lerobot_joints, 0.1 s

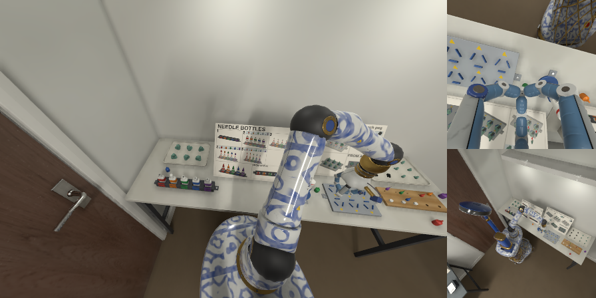R joints 26 41 -61 102 41 62 -158, 222 -429 903, 0 0 -100, 56 83 0, 8, tips 0 -11 133, 11 6 133, -11 6 133. Torso joints 483. Base. Camera 18 135 1508, 67 -14 -73, -20 -98 0
{"j1.pos": 26.2, "j2.pos": 41.4, "j3.pos": -60.6, "j4.pos": 102.2, "j5.pos": 41.1, "j6.pos": 61.7, "j7.pos": -157.5, "grip.pos": 6, "thumb_x.pos": 0.0, "thumb_y.pos": -10.8, "thumb_z.pos": 132.5, "index_x.pos": 11.5, "index_y.pos": 6.3, "index_z.pos": 132.6, "middle_x.pos": -11.0, "middle_y.pos": 6.5, "middle_z.pos": 132.6, "t1.pos": 483.2, "forward.pos": 0.0, "left.pos": 0.0, "turn_left.pos": 0.0}

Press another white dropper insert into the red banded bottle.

{"j1.pos": 15.8, "j2.pos": 35.0, "j3.pos": -66.3, "j4.pos": 111.0, "j5.pos": 37.2, "j6.pos": 60.0, "j7.pos": -154.6, "grip.pos": 0, "thumb_x.pos": 0.0, "thumb_y.pos": -4.8, "thumb_z.pos": 128.4, "index_x.pos": 2.2, "index_y.pos": 1.5, "index_z.pos": 125.6, "middle_x.pos": -1.2, "middle_y.pos": 2.3, "middle_z.pos": 125.7, "t1.pos": 483.5, "forward.pos": 0.0, "left.pos": 0.1, "turn_left.pos": 0.0}
